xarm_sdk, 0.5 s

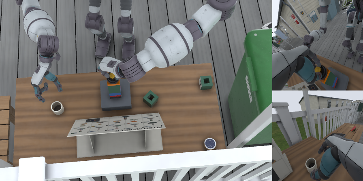R 721 -159 107, 43 41 -81, 68 -73 0, 48, tips 22 11 154, 21 105 154, 9 54 93. L 652 149 285, 1 0 -100, 35 94 1, 19, tips 21 -38 153, 34 -77 154, 8 -78 154. Camera 1290 356 1804, -35 -6 -93, -14 99 -1
right.set_servo_cartesian([720.9, -158.9, 107.4, -179.8, -36.3, 43.0])
right.set_gripper_position(345)
right.move_thumb(21.8, 11.0, 153.5)
right.move_index(21.3, 104.9, 154.4)
right.move_middle(8.8, 54.4, 92.8)
left.set_servo_cartesian([652.0, 148.7, 285.5, 179.7, 0.4, 159.5])
left.set_gripper_position(138)
left.move_thumb(20.9, -37.8, 152.7)
left.move_index(33.9, -77.2, 154.4)
left.move_middle(7.8, -77.9, 154.2)

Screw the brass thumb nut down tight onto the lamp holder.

right.set_servo_cartesian([721.3, -159.6, 107.4, -179.7, -36.4, 43.0])
right.move_thumb(21.8, 10.8, 153.0)
right.move_index(21.3, 104.5, 154.4)
right.move_middle(8.8, 54.5, 93.2)
left.set_servo_cartesian([652.8, 146.5, 284.3, 180.0, -0.4, 101.6])
left.set_gripper_position(32)
left.move_thumb(21.1, -61.4, 144.9)
left.move_index(32.2, -66.3, 150.8)
left.move_middle(7.8, -65.4, 148.9)
